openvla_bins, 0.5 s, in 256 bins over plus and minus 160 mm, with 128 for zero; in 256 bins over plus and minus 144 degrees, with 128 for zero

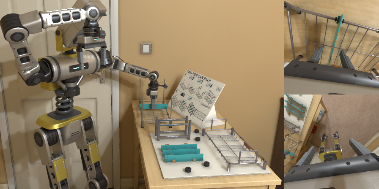R -206 -126 1238, -1 95 31, -63 23 -74, 110. L 73 77 2004, -2 95 31, 5 31 -95, 55. Base. Camera 742, 1 -95 -31

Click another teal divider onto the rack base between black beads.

128 128 128 128 128 128 255 132 97 107 128 128 128 128 128 128 128
